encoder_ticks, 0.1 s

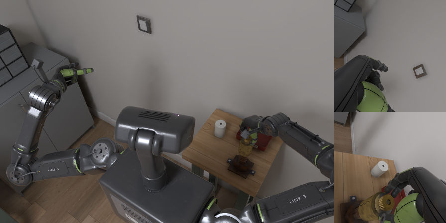R joints 126 43 -129 113 105 -33 8, 461 -110 227, 1 0 -100, 60 80 0, 36, tips 15 22 125, 24 72 126, 6 72 125, -10 40 66, -22 39 59. L joints 115 130 -47 135 -89 80 -58, 230 486 507, 96 -23 -18, -18 -95 27, 72, tips 15 12 123, 15 -105 124, 6 -43 74, -10 -40 66, -21 -39 60. Torso joints 444. Base. Camera -241 -273 1146, 52 42 -74, 57 -82 -7
3486,2543,583,3334,3239,1670,2134,36,15,22,125,24,72,126,6,72,125,-10,40,66,-22,39,59,3351,3524,1517,3581,1033,2958,1385,72,15,12,123,15,-105,124,6,-43,74,-10,-40,66,-21,-39,60,444,0,0,2048

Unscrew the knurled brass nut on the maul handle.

3540,2507,536,3389,3037,1666,2503,36,15,21,125,24,73,125,6,73,125,-10,40,65,-22,39,59,3350,3522,1520,3580,1034,2960,1386,72,15,12,123,15,-106,124,6,-43,74,-10,-40,67,-21,-39,59,443,0,0,2048
